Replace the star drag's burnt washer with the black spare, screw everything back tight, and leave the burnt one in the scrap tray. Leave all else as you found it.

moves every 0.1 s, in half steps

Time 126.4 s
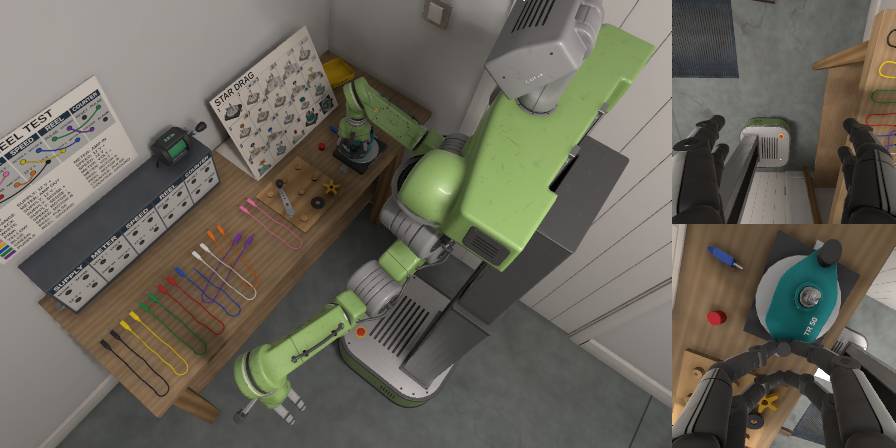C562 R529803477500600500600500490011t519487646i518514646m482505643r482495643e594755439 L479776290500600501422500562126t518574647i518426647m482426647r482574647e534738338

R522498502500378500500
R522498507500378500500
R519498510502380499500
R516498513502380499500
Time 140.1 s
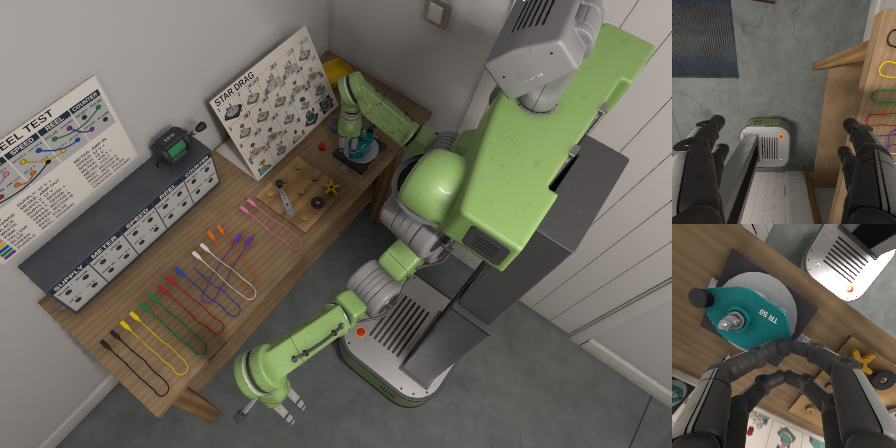C562 R525803481500600500504500400012t518486646i518514646m482505643r482495643e589757443 L479776290500600501422500562126t518574647i518426647m482426647r482574647e534738338

R508498482500380500500
R513498484500380500500
R517498487500380500500
R518498491500378500500
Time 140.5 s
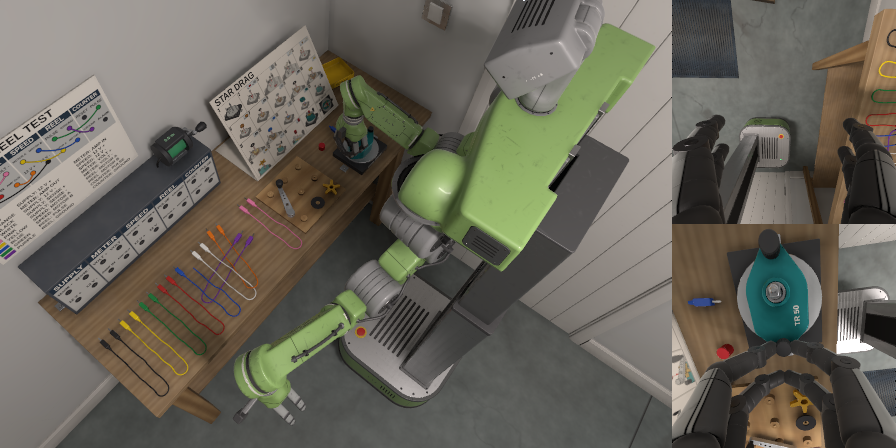C562 R527803478500600500580500439012t518486646i518514646m482505643r482495643e592756440 L479776290500600501422500562126t518574647i518426647m482426647r482574647e534738338

R519498493500378500500
R521498499500380500500
R522498502500380500500
R519498506500380500500
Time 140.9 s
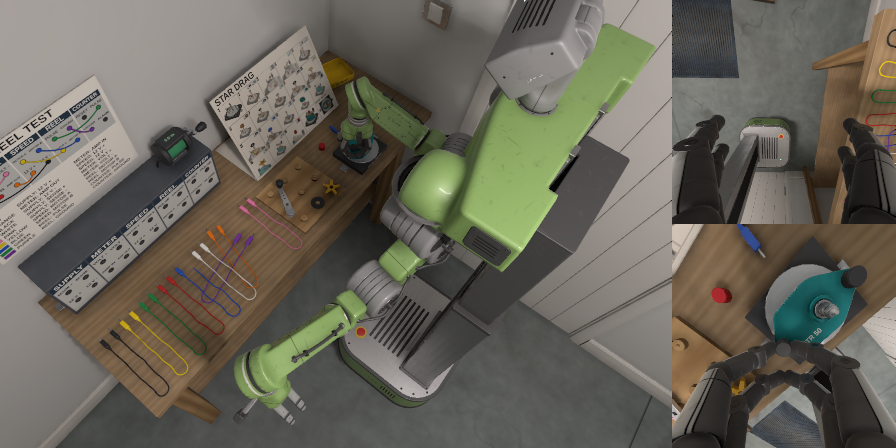C562 R531803477500600500597500523012t518486646i518514646m482505643r482495643e596754439 L479776290500600501422500562126t518574647i518426647m482426647r482574647e534738338

R519498510500380500500
R516498513500378500500
R514498514500382500500t500514494i500480491m500486493r500514493
R509498512500414500500t500506498i500491497m500494498r500506498
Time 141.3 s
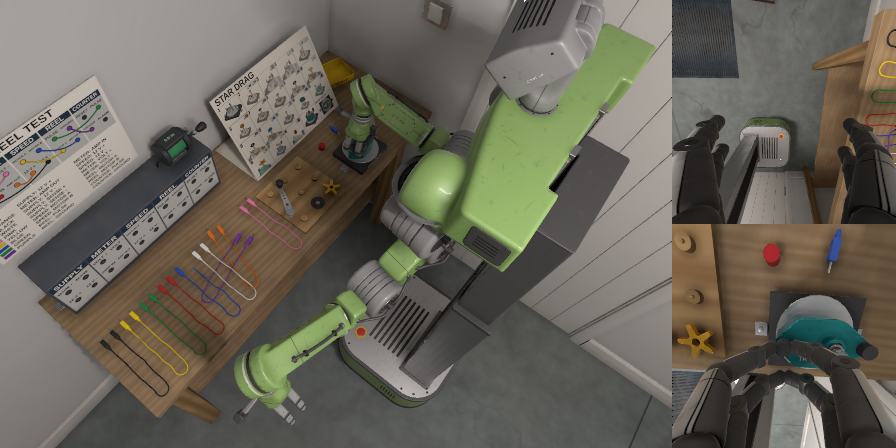C562 R534803479500600500545500589012t518486646i518514646m482505643r482495643e598750438 L479776290500600501422500562126t518574647i518426647m482426647r482574647e534738338

R505500507501456502500t500499500i500501500m500501500r500499500
R503500501501488502500t500499500
R504500499500508500500t500499500i500502500m500502500r500498500
R500500494500544500500t500498500i500502500m500502500r500498500
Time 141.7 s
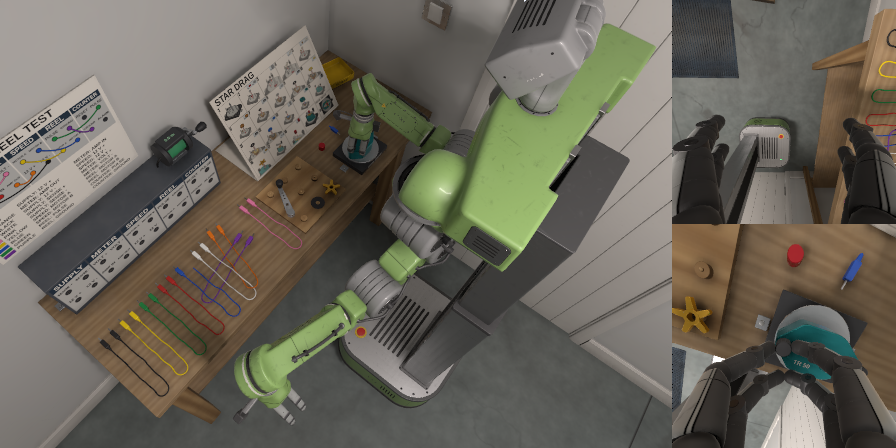C562 R534803480499600500528500596016t518484646i518516647m482507644r482493644e598750438 L479776290500600501422500562126t518574647i518426647m482426647r482574647e534738338

R496500489500582500500t500497500i500503500m500503500r500497500
R493498488500602500500
R490498489500606500500m500506501r500493501
R488500492500606500500m500507502r500492502
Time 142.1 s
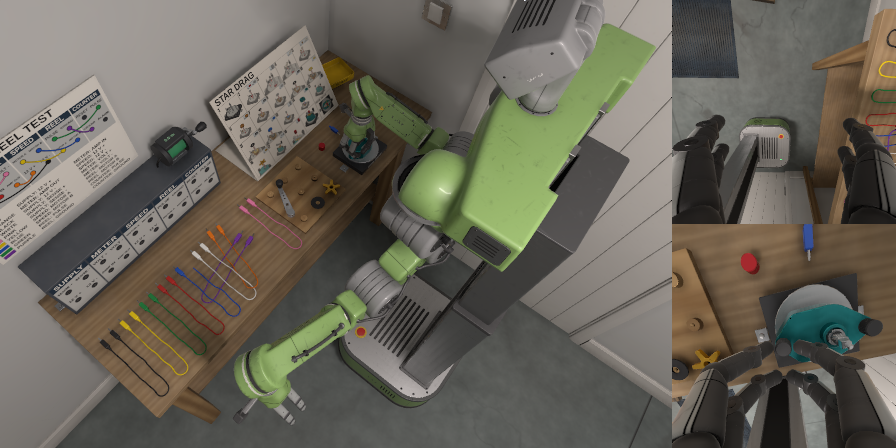C562 R532803478500600500582500557021t518481646i518519647m482511644r482489644e597752438 L479776290500600501422500562126t518574647i518426647m482426647r482574647e534738338

R487500494500608500500m500507502r500492502
R486498497498608501500m500506502
R485498501501606502500r500497501
R487500505500606500500
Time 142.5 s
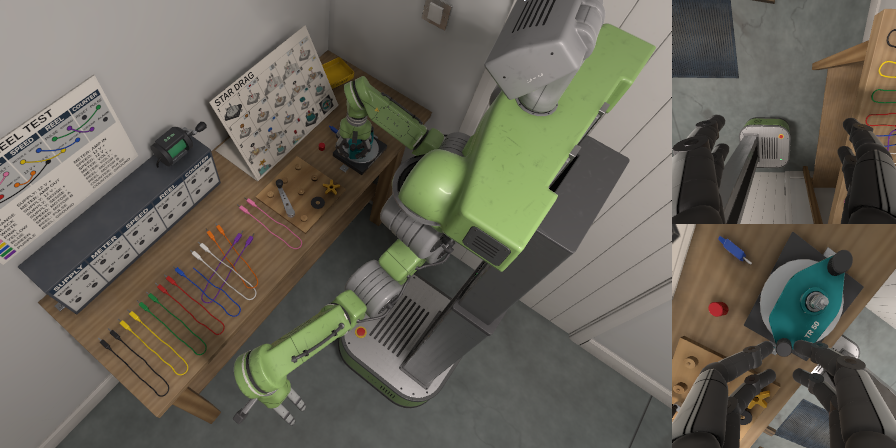C562 R529803477500600500598500483022t518481646i518519647m482518646r482482646e594755439 L479776290500600501422500562126t518574647i518426647m482426647r482574647e534738338

R488498507500606500500t500501500i500498500m500499500r500501500
R491498510500606500500t500505500i500495500m500495500r500504500
R492498512501604502500
R495500508501578502500t500505500i500495500m500496500r500504500
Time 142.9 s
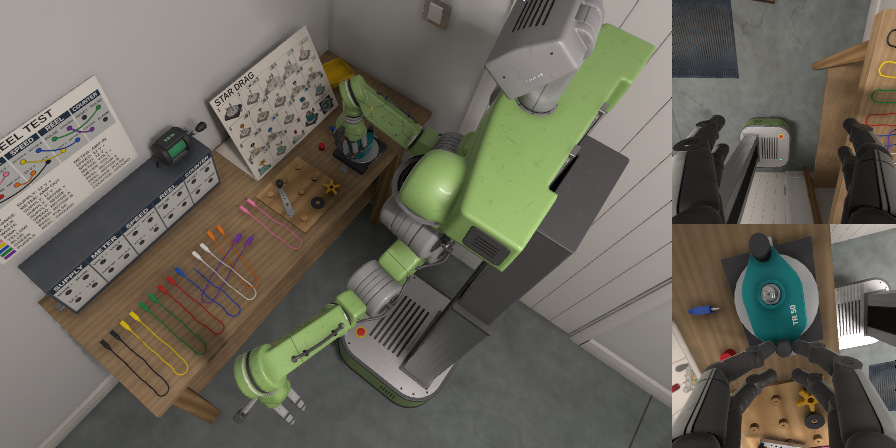C562 R526803479500600500559500419016t518484647i518516647m482515646r482484646e591756441 L479776290500600501422500562126t518574647i518426647m482426647r482574647e534738338

R500500504500540500500t500505500i500499500m500496500r500505500
R503498501500510500500t500503499i500495498m500497499r500503499
R504500499500492500500t500509496i500485494m500488495r500511495
R506500493500456500500t501515492i500477489m500481490r500518490
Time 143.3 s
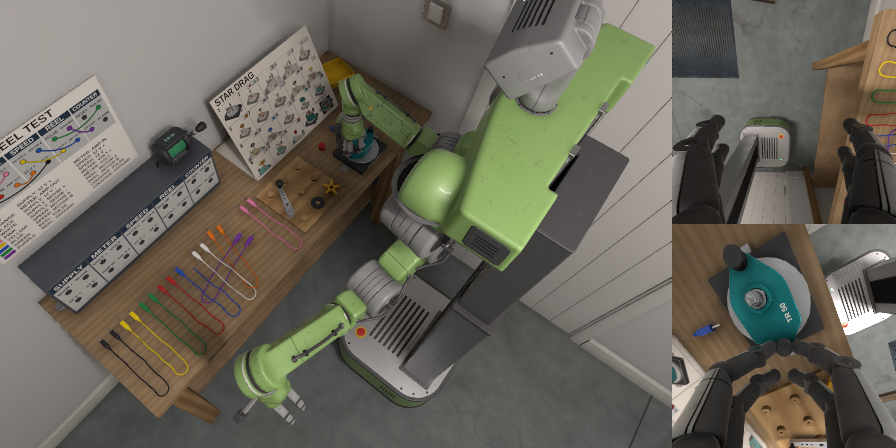C562 R525803480500600501546500411013t518486647i518515647m482510645r482489645e591757442 L479776290500600501422500562126t518574647i518426647m482426647r482574647e534738338

R511498490500418500500t501517492i500475488m500480490r500519490
R515498490500396500500t500517492i500474488r500516493
R518498491500390500500r500515493
R519498495500390500500
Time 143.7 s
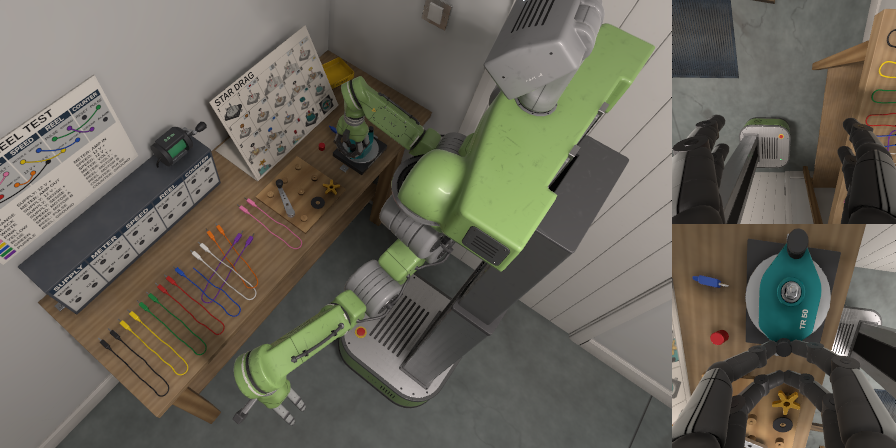C562 R528803477500600500592500460011t518487646i518514646m482505643r482494643e593755440 L479776290500600501422500562126t518574647i518426647m482426647r482574647e534738338

R520498497500392500500
R520498501500392500500
R518498504500390500500
R518498508500390500500
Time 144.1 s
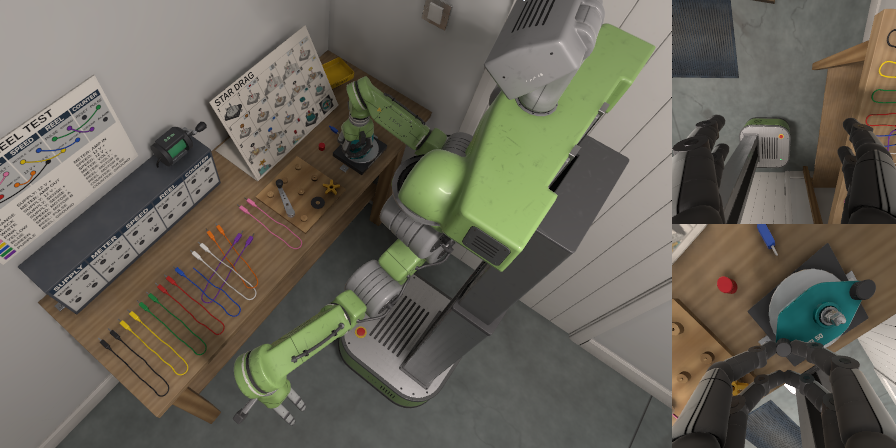C562 R531803477500600500593500537011t518486646i518514646m482505643r482494643e596753438 L479776290500600501422500562126t518574647i518426647m482426647r482574647e534738338

R517498511500390500500
R515500512500392500500
R511500513502394499500
R506496511500426500500
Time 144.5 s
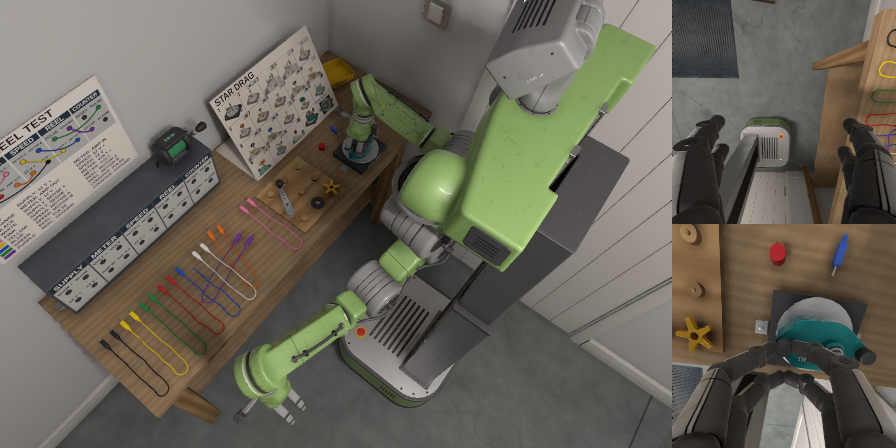C562 R534803480500600500539500592011t518486646i518514647m482505643r482494643e598750438 L479776290500600501422500562126t518574647i518426647m482426647r482574647e534738338

R504494505500468500500
hold
hold
R502490499
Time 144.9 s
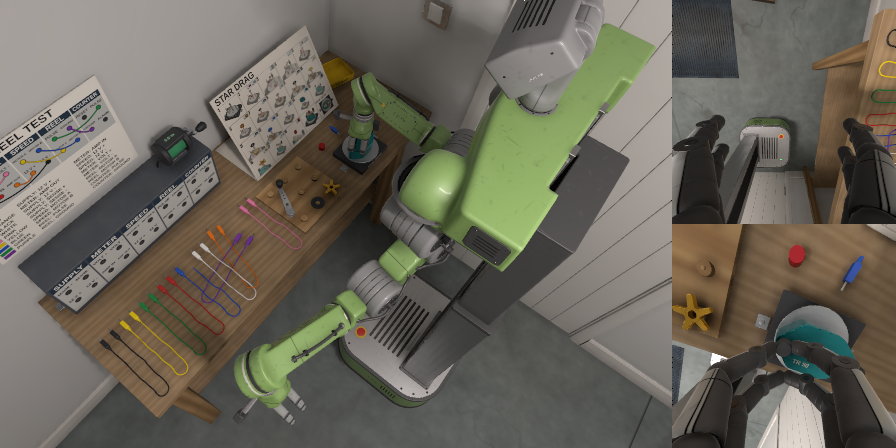C562 R534802480500600500526500597011t518486646i518514646m482505643r482494643e598749438 L479776290500600501422500562126t518574647i518426647m482426647r482574647e534738338

R503482501t500516493i500477490m500487494r500513494
R503476501t500515494i500479491m500488495r500511495
R503472501500502500500t500514494i500480491m500489495r500510495
R503464508500514500500t500513494m500490495r500510495
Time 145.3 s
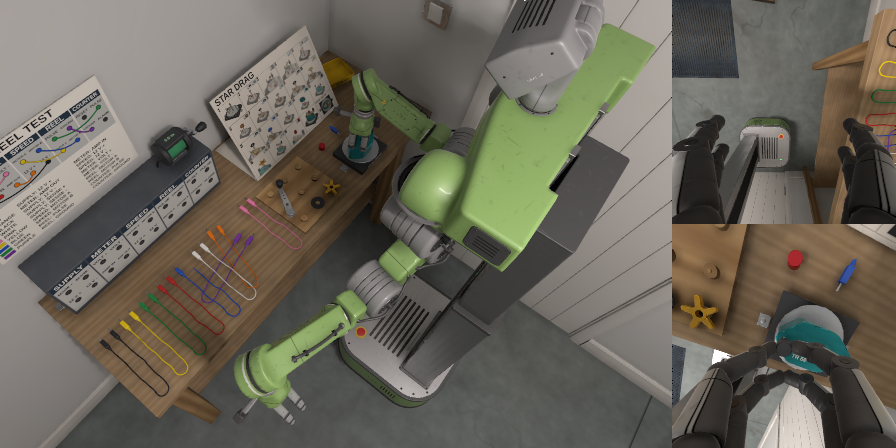C562 R534797481500600501526500597012t518486646i518514647m482505643r482494643e597748439 L479776290500600501422500562126t518574647i518426647m482426647r482574647e534738338

R503458518500528500500i500481492r500509496
R503456542500546500500t500513495m500491496e480476522
R503462561500564500500i500482492e474478533
R503476578498582501500t500512495e469488543
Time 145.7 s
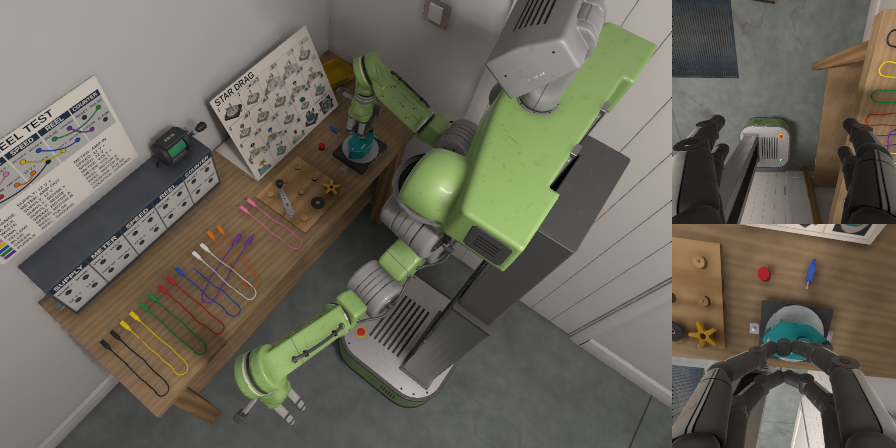C562 R534789488500600500555500583012t518486647i518514647m482505644r482494643e594743443 L479776290500600501422500562126t518574647i518426647m482426647r482574647e534738338

R505492588500594500500r500508496
R504500590500602500500m500492496
R504508586500604500500
R504516580502604499500
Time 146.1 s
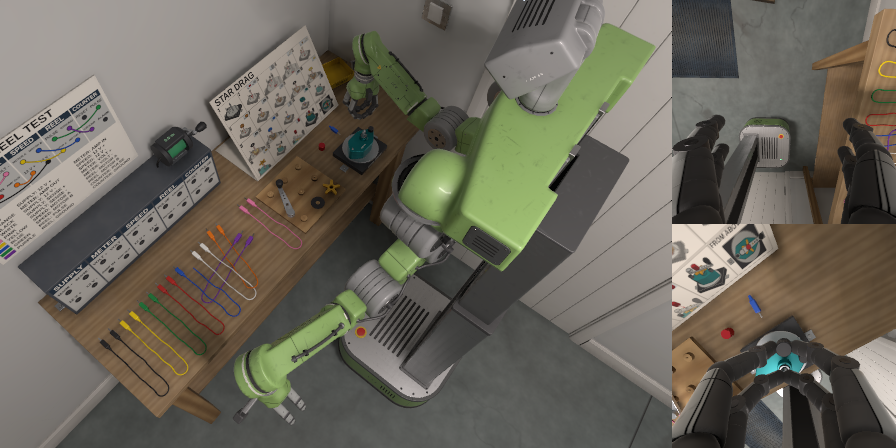C562 R534789507500600499597500526012t518486647i518514647m482505644r482494643e587744454 L479776290500600501422500562126t518574647i518426647m482426647r482574647e534738338

R504520575503604501500
R504524575503604501500
R504528575503604501500
R503536576502604499500
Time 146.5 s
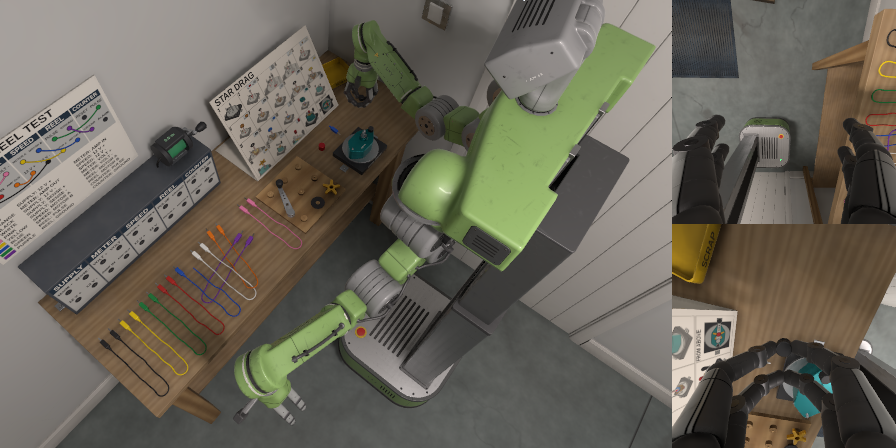C562 R535794523500600499588499452012t518486647i518514647m482505644r482494643e582745465 L479776290500600501422500562126t518574647i518426647m482426647r482574647e534738338

R503544576503604501500
R503552571503598501500
R502556563503586501500
R502558546503570501500
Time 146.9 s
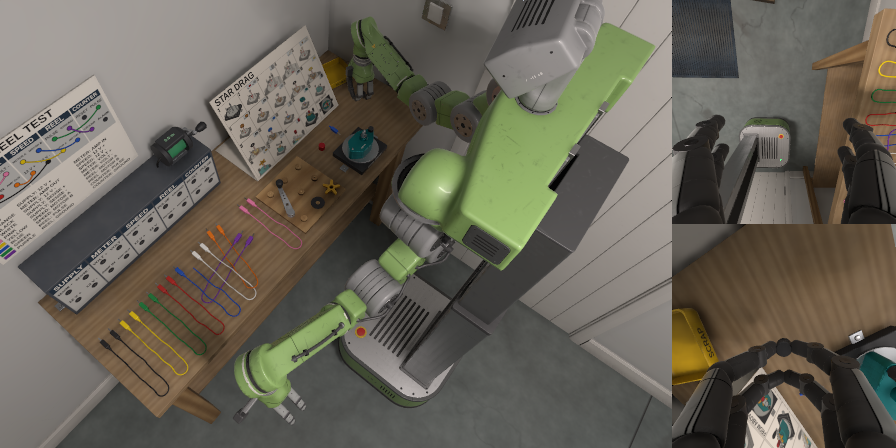C562 R535805538501600499536499407012t518486647i518514647m482505644r482494643e579743476 L479776290500600501422500562126t518574647i518426647m482426647r482574647e534738338

R502558529503554501500
R501556515503532501500
R500548504503516503500
R499538498
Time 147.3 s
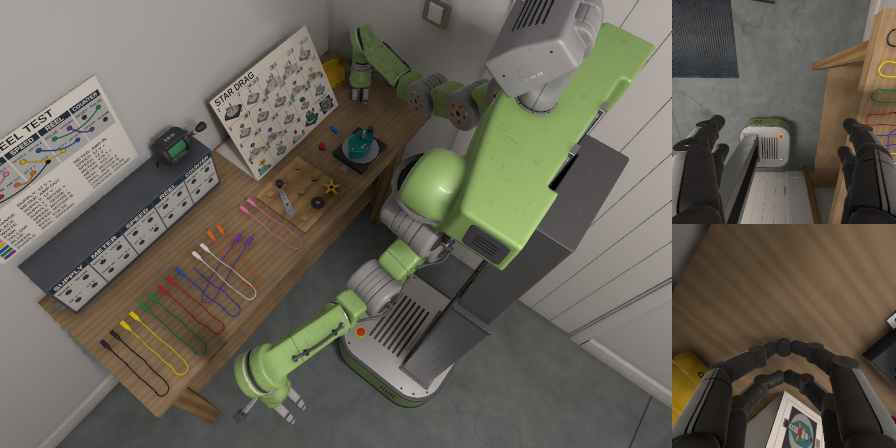C562 R535815543501600499510499400012t518486647i518514647m482505644r482494643e577741480 L479776290500600501422500562126t518574647i518426647m482426647r482574647e534738338

R500528496t500509496i500487495m500494497r500506497
R501514497t500503499i500495499m500498499r500502499
Rt500499500i500501500m500501500r500499500
Rt500499500i500501500m500501500r500499500
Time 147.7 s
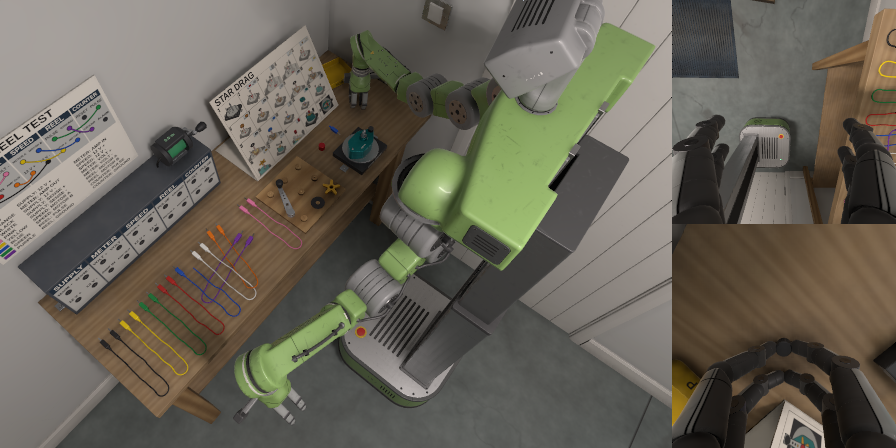C562 R535820542500600500508500400014t518485647i518515647m482506644r482493644e577742480 L479776290500600501422500562126t518574647i518426647m482426647r482574647e534738338

Rt500498500i500502500m500502500r500498500
Rt500498500i500502500m500502500r500498500
Rt500495500i500505500m500508501r500493501
Rm500510502r500491502
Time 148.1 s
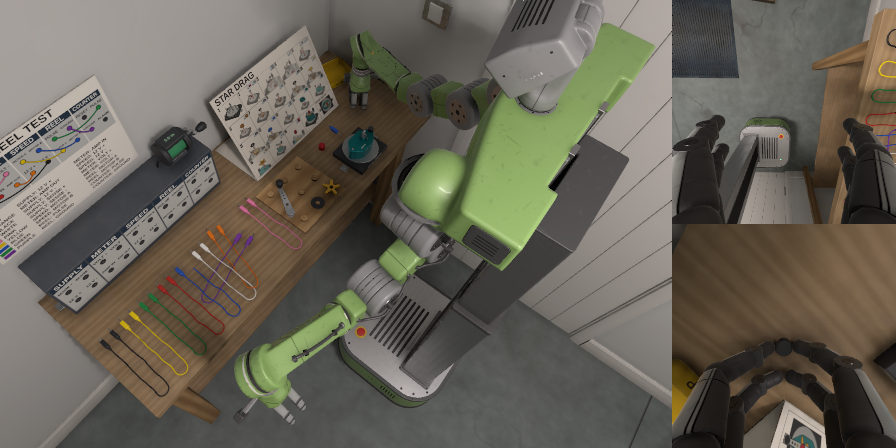C562 R535820542500600500509500400020t518482647i518518647m482509644r482490644e577742479 L479776290500600501422500562126t518574647i518426647m482426647r482574647e534738338

Ri500503499m500510502r500491502
Rm500507502r500493502
hold
Rm500503501r500497501
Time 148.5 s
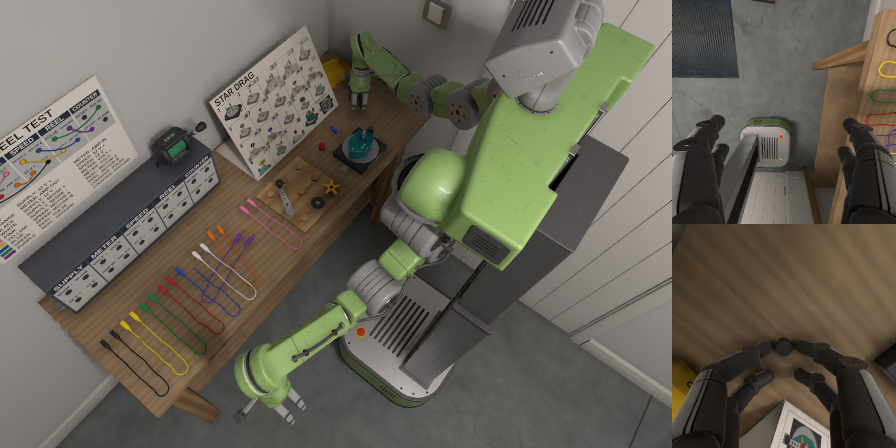C562 R535820542500600500509500400026t518479647i518521646m482520647r482480647e577742479 L479776290500600501422500562126t518574647i518426647m482426647r482574647e534738338

hold
Rm500501500
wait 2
R502482499
R502464499
R504448494500502500500
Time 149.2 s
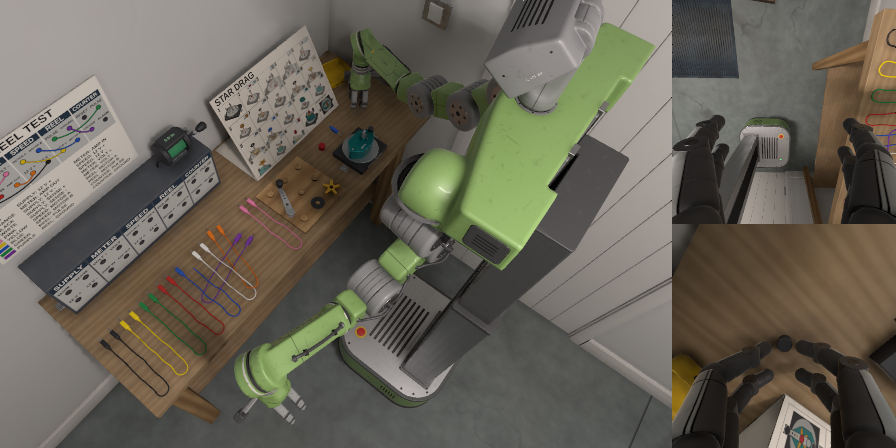C562 R535816542499600500509500400026t518479647i518521646m482521647r482479647e578742479 L479776290500600501422500562126t518574647i518426647m482426647r482574647e534738338

R507440485500504500500
R511432466499508498500
R517428449499512498500
R525428429497516499500
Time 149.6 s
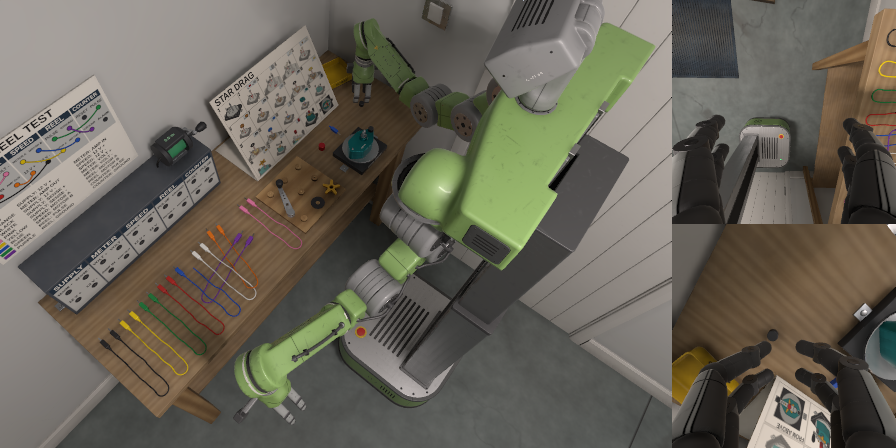C562 R537803536500600501503501400026t518479647i518521646m482521647r482479647e581746472 L479776290500600500422500562126t518574647i518426647m482426647r482574647e534738338

R531432416497520499500
R532440407497522499500
R532448403497522499500
R533460405497520499500
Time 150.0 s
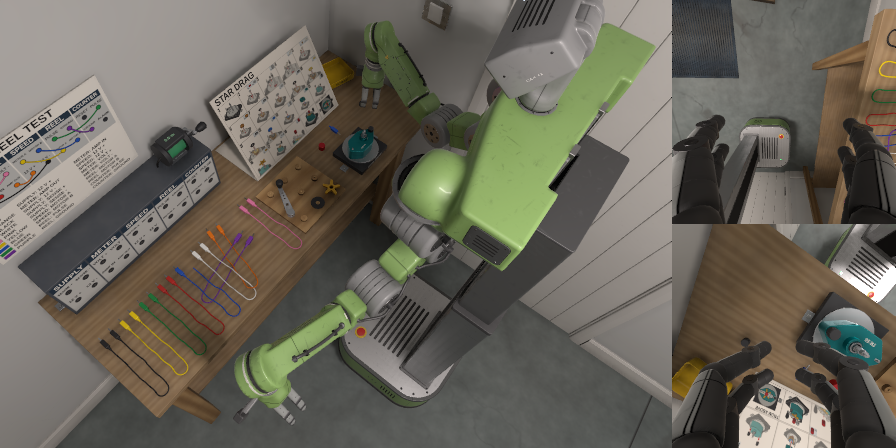C562 R543789518499600502488502401026t518479647i518521646m482521647r482479647e589750459 L479776290500600501422500562126t518574647i518426647m482426647r482574647e534738338

R530474408497518499500
R527500424495514498500
R521524441495508498500
R513548467497504499500
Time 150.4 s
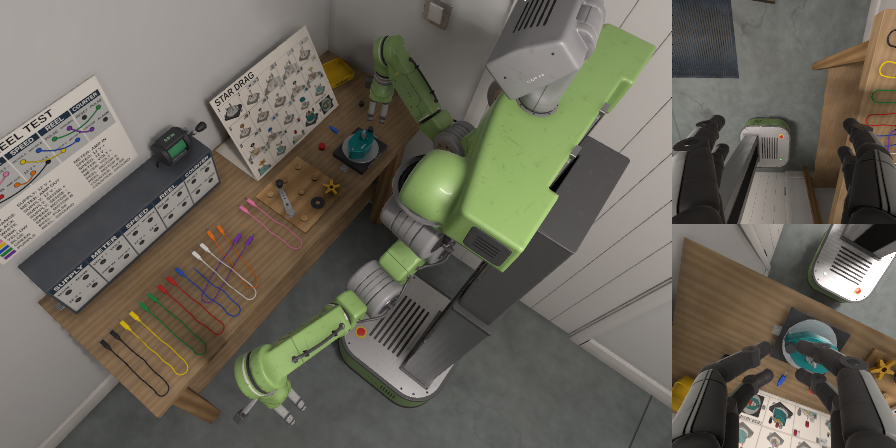C562 R548788501499600501478501402026t518479647i518521646m482521647r482479647e596753447 L479776290500600501422500562126t518574647i518426647m482426647r482574647e534738338

R507560489
R502556499
R501546502
R502536499
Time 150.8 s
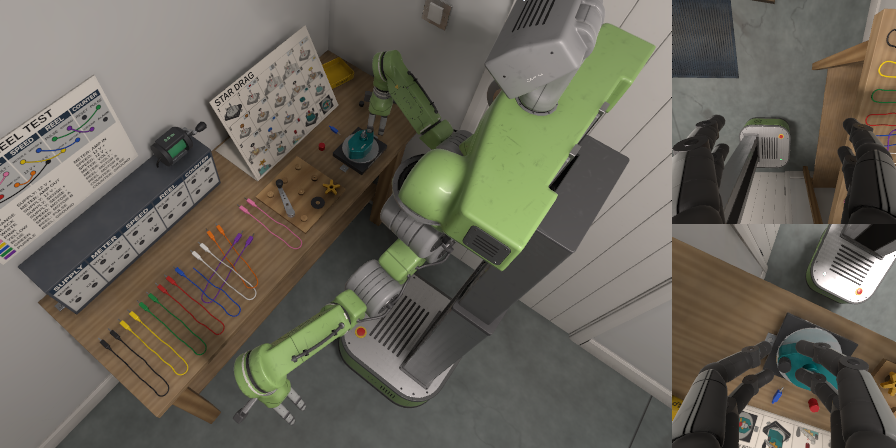C562 R549800500500600500478500402026t518479647i518521646m482521647r482479647e598758445 L479776290500600501422500562126t518574647i518426647m482426647r482574647e534738338

R504528499t500504500i500498500m500497500r500503500
R504514499500494500500t500506500i500492500m500495500r500505500
R503504501500490500500t500506500i500490500m500495500r500505500
R503500501501498502500t500506500i500495500m500495500r500506500
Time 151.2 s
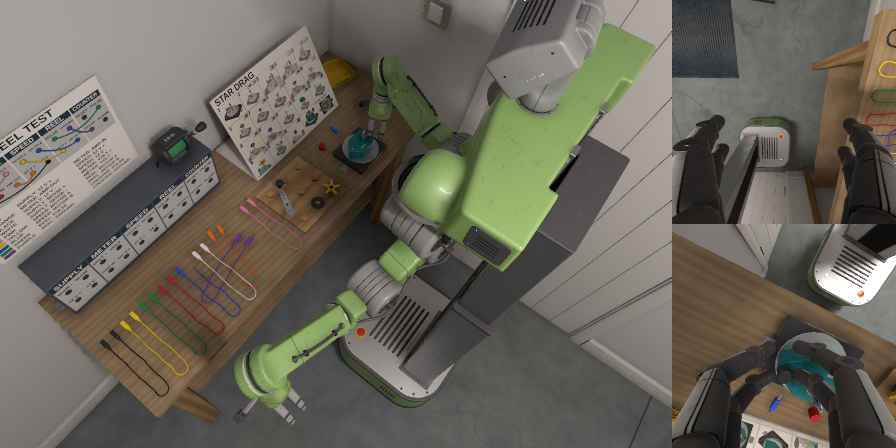C562 R549803500500600500480500402018t518483647i518517646m482518647r482482647e598760444 L479776290500600501422500562126t518574647i518426647m482426647r482574647e534738338

R502498499501506502500t500505500i500495500m500495500r500506500
R502498499500502500500t500503498i500496498m500495498r500505498
R503498501500490500500t500509495i500486494m500484493r500515493
R502500506500470500500t500514493i500479489m500476488r500524488
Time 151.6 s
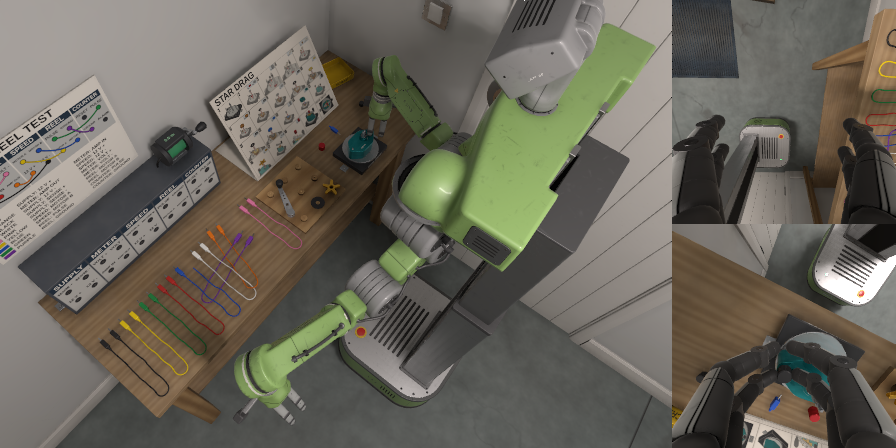C562 R549803500500600500482500402002t518490645i518508645m482515647r482486647e598760444 L479776290500600501422500562126t518574647i518426647m482426647r482574647e534738338

R503498508500448500500t500514493i500479489m500473486r500526486
R500498513500418500500i500484491m500474487r500525487
R499498513500402500500t500503498i500494497m500484493r500515493
R499496509501432502500t500496501i500504502m500494498r500505498
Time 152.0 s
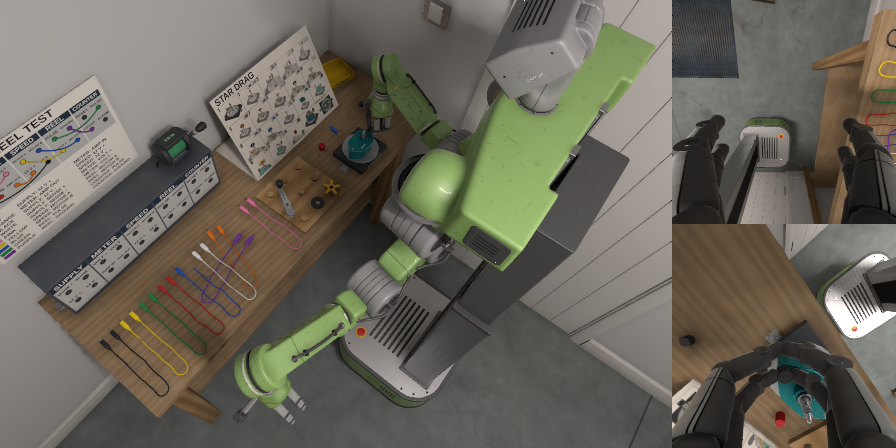C562 R549804503500600500535500406000t518493644i518504643m482514646r482486646e597758446 L479776290500600501422500562126t518574647i518426647m482426647r482574647e534738338

R501498504501474502500t500495502i500506503m500496499r500503499
Ri500506502
Rt500502499i500498498m500490496r500510496
R502498499500500500500t500513493i500483490m500476488r500523488
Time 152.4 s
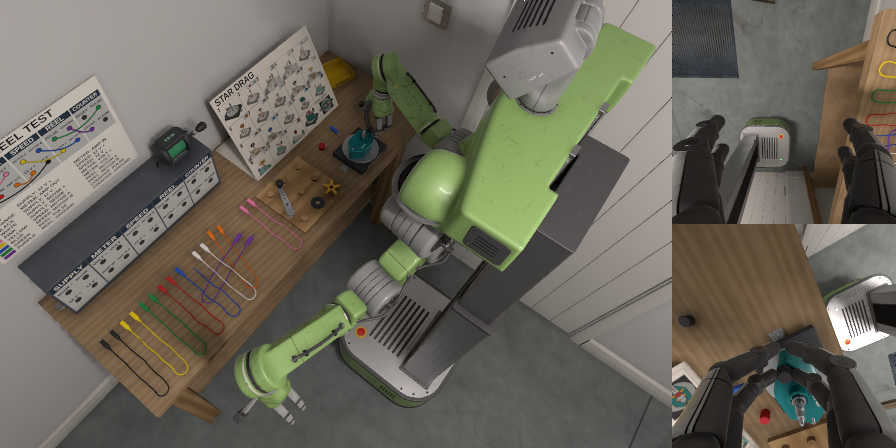C562 R548804503500600500545500411004t518489645i518509645m482515647r482485646e597758446 L479776290500600501422500562126t518574647i518426647m482426647r482574647e534738338

Rt500521488i500471482m500464479r500535480
Rm500464478r500535478
R501498502500488500500t500511494i500483491m500472486r500528486
R498498505502450499500t501505498i500493497m500481492r500518492
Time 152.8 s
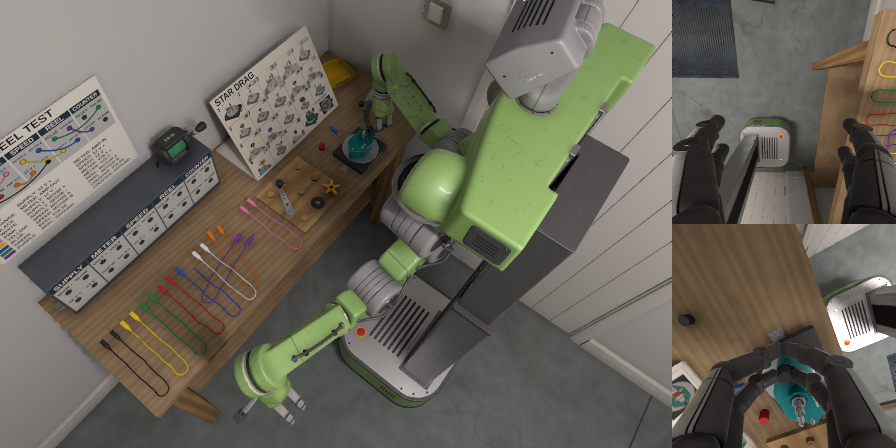C562 R548804503500600500546500411000t518493643i518503641m482514646r482487645e597757446 L479776290500600501422500562126t518574647i518426647m482426647r482574647e534738338

R493498509500414500500t501498501i500503502m500490497r500509497
R491498510500398500500t500493502i500509503m500496499r500503499
R488498509501396502500
R487498505501396502500t500497501i500504502m500494498r500505499
